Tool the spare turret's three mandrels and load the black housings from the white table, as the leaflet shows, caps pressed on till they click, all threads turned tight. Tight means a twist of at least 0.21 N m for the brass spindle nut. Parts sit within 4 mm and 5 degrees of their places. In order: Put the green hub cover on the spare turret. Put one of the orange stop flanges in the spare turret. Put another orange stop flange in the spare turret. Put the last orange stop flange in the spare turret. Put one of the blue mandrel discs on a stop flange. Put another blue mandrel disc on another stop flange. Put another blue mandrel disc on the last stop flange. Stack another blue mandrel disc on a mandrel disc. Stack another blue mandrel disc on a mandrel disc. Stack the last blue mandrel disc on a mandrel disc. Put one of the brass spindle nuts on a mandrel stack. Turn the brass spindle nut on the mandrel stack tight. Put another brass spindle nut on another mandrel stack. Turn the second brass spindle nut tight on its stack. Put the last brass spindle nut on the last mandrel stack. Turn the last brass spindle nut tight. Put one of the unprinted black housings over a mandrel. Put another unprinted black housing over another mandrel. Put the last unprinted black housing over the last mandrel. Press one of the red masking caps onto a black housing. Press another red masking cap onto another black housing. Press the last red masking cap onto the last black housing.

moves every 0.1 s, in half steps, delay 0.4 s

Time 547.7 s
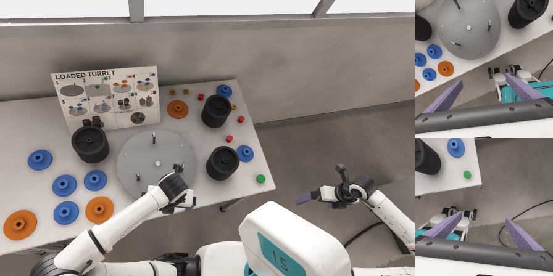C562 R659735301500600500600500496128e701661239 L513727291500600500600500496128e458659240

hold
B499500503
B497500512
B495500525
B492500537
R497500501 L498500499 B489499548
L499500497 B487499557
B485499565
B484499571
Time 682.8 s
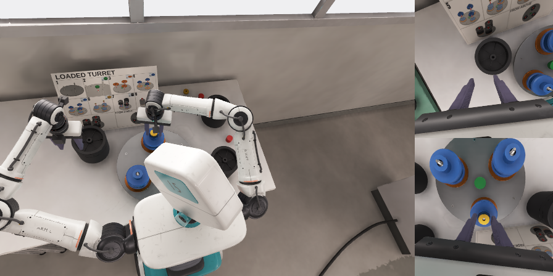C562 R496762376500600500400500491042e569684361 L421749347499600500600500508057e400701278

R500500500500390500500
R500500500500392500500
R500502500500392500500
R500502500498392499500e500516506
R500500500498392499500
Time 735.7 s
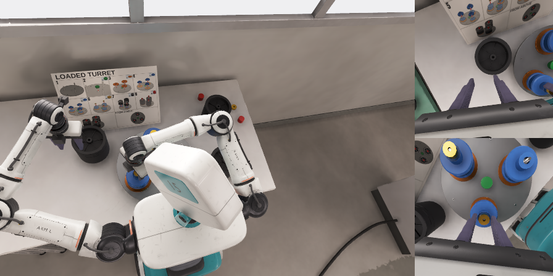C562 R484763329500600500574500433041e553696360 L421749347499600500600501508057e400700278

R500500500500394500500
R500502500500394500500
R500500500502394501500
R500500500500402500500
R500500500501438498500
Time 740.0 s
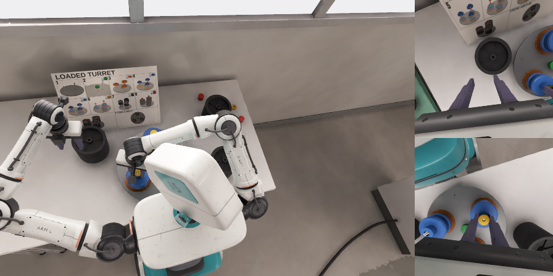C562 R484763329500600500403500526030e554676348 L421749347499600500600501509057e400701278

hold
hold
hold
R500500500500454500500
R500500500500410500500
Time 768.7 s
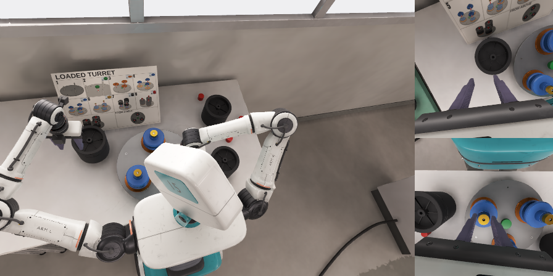C562 R530762342500600500403500477042e599669353 L421749348499600500600501508057e400701278

R500500500500394500500e497530520
R500500500500394500500
R500500500500394500500
R500502500500394500500e498528516
R500502500500394500500
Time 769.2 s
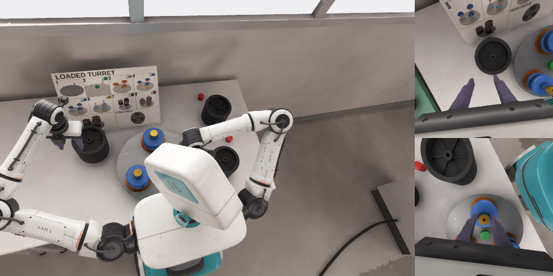C562 R530762342500600500467500406042e601679360 L421749348499600500600500508057e400701278

R501500498500394500500
R500500500500394500500e495530513
R500500500500394500500
R500500500500394500500e498524510
R500500500500394500500
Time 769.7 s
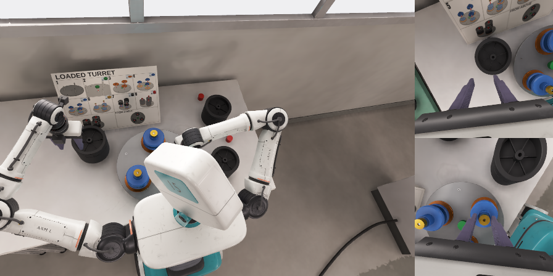C562 R530762342500600500562500422042e601687365 L421749347499600500600501508057e400700278

R500500500500394500500
R500502500501394498500e492524510
R500502500501394498500
R498500499500394500500
R500500500500400500500e495520507
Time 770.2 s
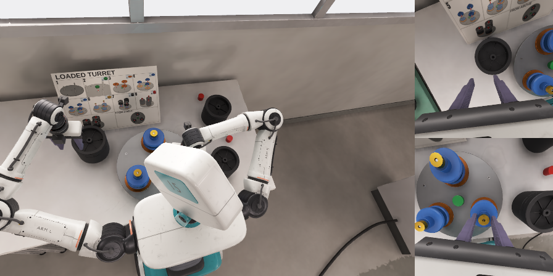C562 R530762342499600500599501510042e601695368 L421749347499600500600500508057e400701278

R502500501500438500500
R500500500500478500500
hold
R500500500500500500477
hold
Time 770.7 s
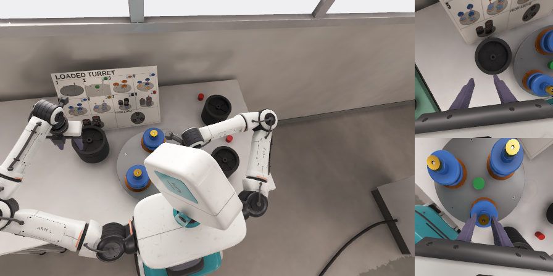C562 R530762342500600500546500589042e599702371 L421749348499600500600501508057e400701278

hold
hold
hold
hold
hold
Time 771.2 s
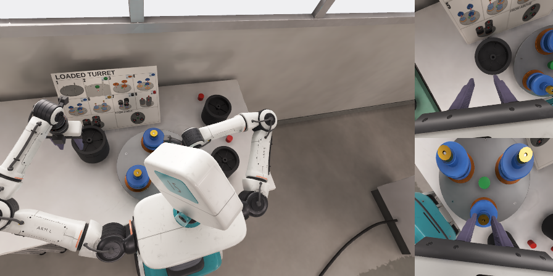C562 R530762342500600500537500593035e599702371 L421749347499600500600501508057e400701278

hold
R499500502500546500500
R499500502500590500500
R499500502501606498500e503474492
R499500502501606498500
R500500500500606500500e504470489
R500500500502608501500
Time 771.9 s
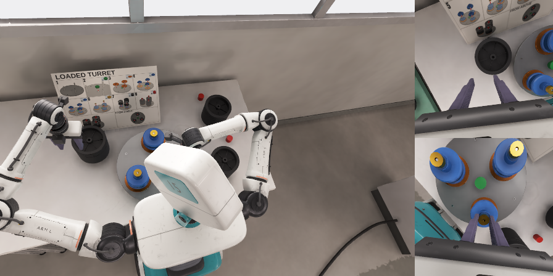C562 R530762342500600500558500582030e599702371 L421749347499600500600501508057e400701278

R500500500501608498500
R499500502500606500500e502472488
R499500502500606500500
R499500502500606500500
R499500502500606500500e500468483
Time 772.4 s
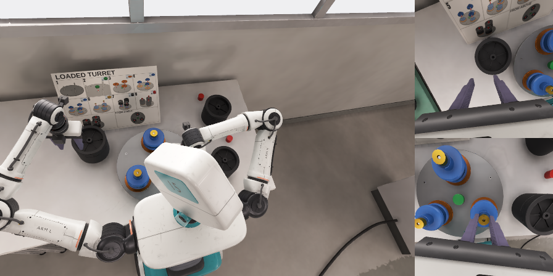C562 R530762342500600500600500495030e600695368 L421749348499600500600501508057e400701278

R497500501500606500500
R497500501500608500500
R497500501500608500500e498468482
R497500501500606500500
R497500501500606500500
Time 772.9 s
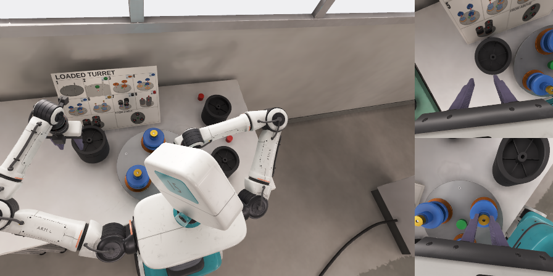C562 R530762342500600500550500413030e601687365 L421749347499600500600501509057e400701278

R499500502500606500500e496464475
R499500502500606500500
R499500502500606500500
R499500502500608500500
R499500502500608500500e490462469
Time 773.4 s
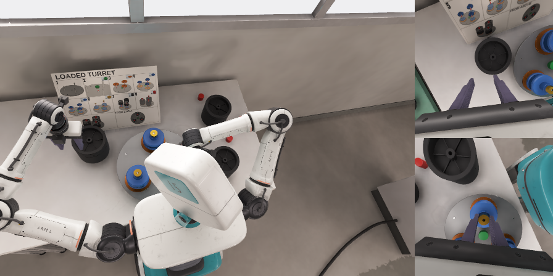C562 R530763342500600500453500412030e601679360 L421749347499600500600501508057e400701278

R499500502500606500500
R499500502500606500500
R499500502500606500500e485462460
R499500502500606500500
R499500502500600500512
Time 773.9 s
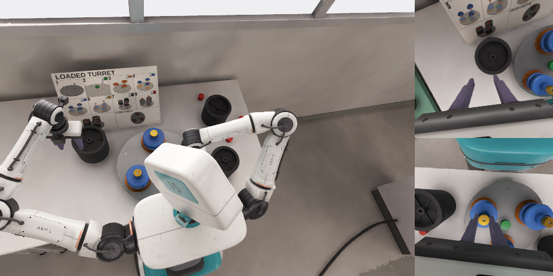C562 R530763342500600500400500493030e600669352 L421749347499600500600501508057e400701278

R499500502500562500500
hold
R499500502501502498500
hold
R501500498500500500500
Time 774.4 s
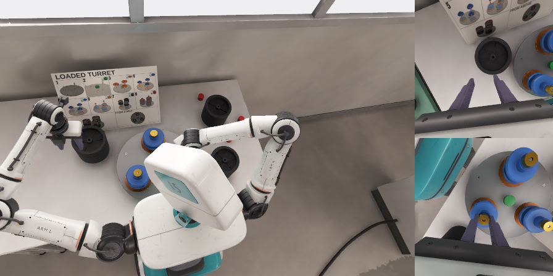C562 R530763342500600500436500577032e596659342 L421749347499600500600501508057e400701278

hold
hold
hold
R500500500500454500500
R500500500500410500500
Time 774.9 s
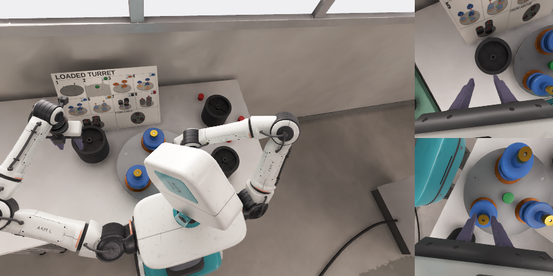C562 R530763342500600500439500579042e595658341 L421749347499600500600500508057e400701278

R500500500500396500500
R500500500500394500500
R500500500500394500500e511536534
R499500502500394500500
R500500500500394500500
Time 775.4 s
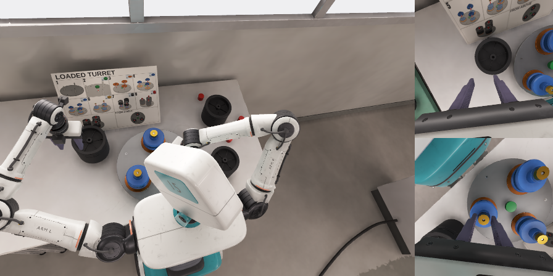C562 R530763342500600500411500546042e597662345 L421749348499600500600501508057e400701277

R500502500500394500500
R500502500500394500500e504532525
R500500500500394500500
R500500500500394500500
R500500500500394500500e503532520
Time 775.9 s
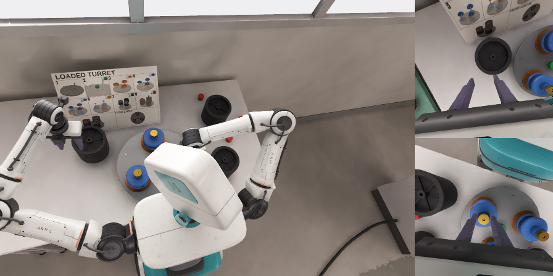C562 R530763342500600500414500450042e600672355 L421749347499600500600500509057e400701278

R500500500500394500500
R500500500500394500500
R500502500500394500500e500530517
R500502500500394500500
R500500500500394500500
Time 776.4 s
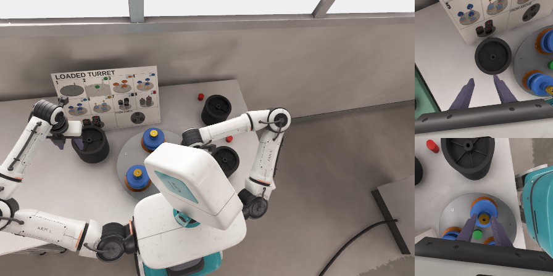C562 R530763342500600500496500400042e601681361 L421749348499600500600501508057e400701278

R500500500500394500500e498526512
R500500500501394498500
R500500500501394498500
R500500500500392500500e497526509
R500500500500392500500
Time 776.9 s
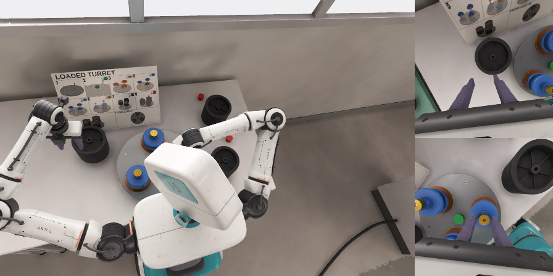C562 R530763342499600500582501443042e601690366 L421749347499600500600501508057e400701278

R500500500500394500500
R500500500500394500500e495524509
R500500500500394500500
R500500500501402498500
R500502500501438498500
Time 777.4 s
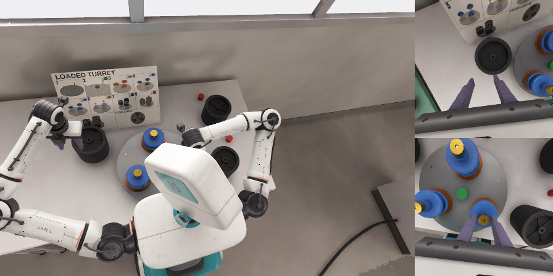C562 R530763342500600500592500540042e600697369 L421749347499600500600500509057e400701278

R500500500500478500500
hold
R502500501500500500477
R500500500
hold
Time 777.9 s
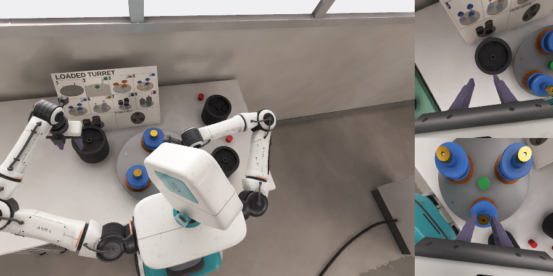C562 R530763342500600500537500593042e598703371 L421749348499600500600501508057e400700278

hold
hold
hold
hold
hold
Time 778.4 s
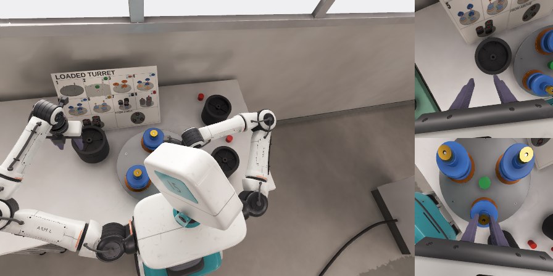C562 R530763342500600500537500593030e599704371 L421749347499600500600500509057e400701278

R499500502500546500500e504482495
R499500502500590500500
R500500500500606500500
R500500500500608500500
R500500500500608500500e504470489
R500500500500606500500
R500500500500606500500
R500500500500606500500e500470487
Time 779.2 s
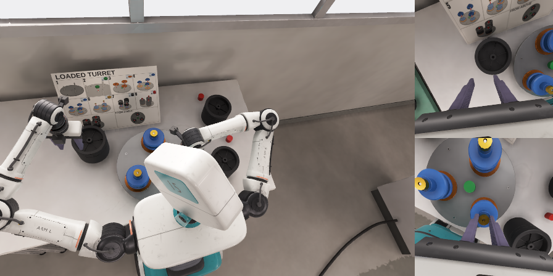C562 R530763342500600500585500553030e600700370 L421749348499600500600501508057e400700278

R500500500500606500500
R500500500500606500500
R497500501500608500500e499470485
R497500501500608500500
R497500501500606500500
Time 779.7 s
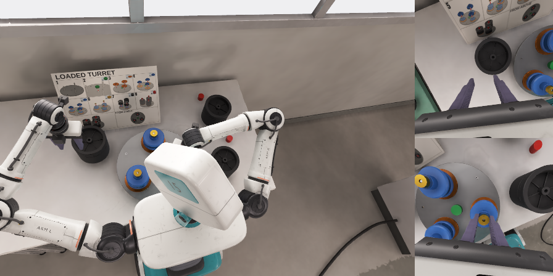C562 R530763342500600500590500457030e601692367 L421749347499600500600501508057e400700278

R497500501500606500500e498466482
R497500501500606500500
R497500501500606500500
R497500501500606500500e498466478
R497500501500608500500
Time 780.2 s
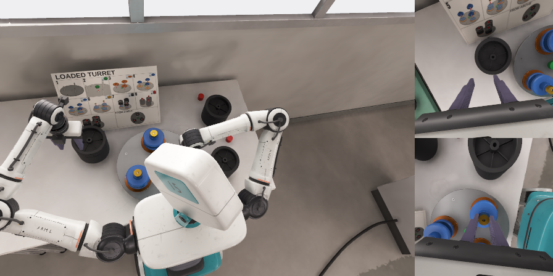C562 R530763342500600500511500401030e601685363 L421749347499600500600501508057e400701278

R499500502500608500500
R499500504500606500500e493464472
R499500504500606500500
R499500504500606500500
R499500504502606501500
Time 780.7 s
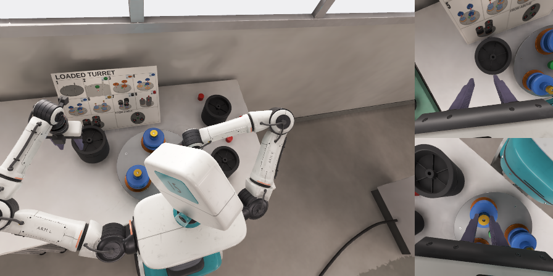C562 R530763342500600500422500438030e601675358 L421749347499600500600501508057e400701278

R499500502503606499500e484460458
R499500502501606498500
R499500502501600498512
R499500502501562498500
R499500502500522500500
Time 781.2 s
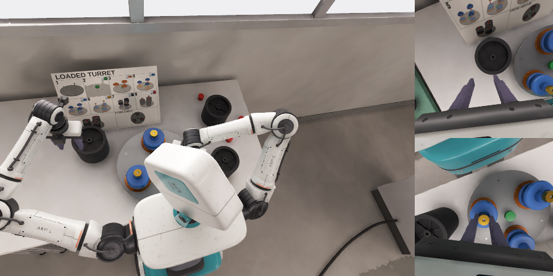C562 R530763342500600499405500532030e599666350 L421749347499600500600501509057e400701278

hold
hold
hold
hold
R500500500501454498500
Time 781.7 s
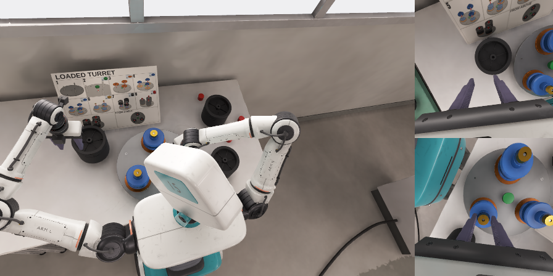C562 R530763342499600500439500579042e596659342 L421749348500600500600500508057e401701278

R502500501500410500500
R502500501500396500500
R500502500500394500500e511532534
R498500499500394500500
R500500500500394500500
R502500501500394500500
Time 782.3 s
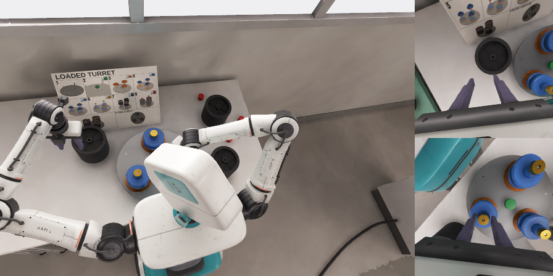C562 R530763342500600500416500555042e597663346 L421749347499600500600500508057e400701278

R502500501500394500500
R500500500500394500500e506530525
R500502500500394500500
R500502500500394500500
R500500500500394500500e504532518
